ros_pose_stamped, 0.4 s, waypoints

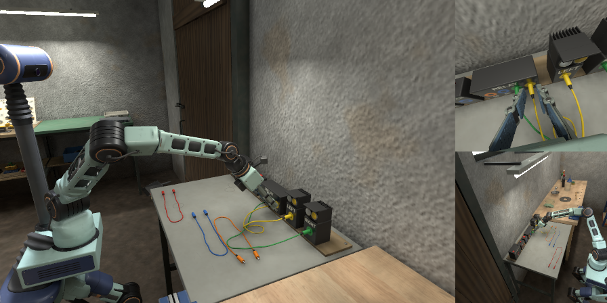R 711 -167 66, 61 2 -79, 4 -100 0, 28. Base. Camera 249 -970 559, 33 89 -30, 93 -36 -3
pose: {position: {x: 0.7108, y: -0.1673, z: 0.0657}, orientation: {x: -0.946, y: -0.019, z: -0.322, w: 0.005}}
gripper: {position: 0.0278}
base: {forward: 0.0000, left: 0.0000, turn_left: 0.000}

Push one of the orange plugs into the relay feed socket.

pose: {position: {x: 0.6454, y: -0.2060, z: 0.1151}, orientation: {x: -0.937, y: 0.130, z: -0.321, w: -0.046}}
base: {forward: 0.0002, left: 0.0000, turn_left: 0.000}
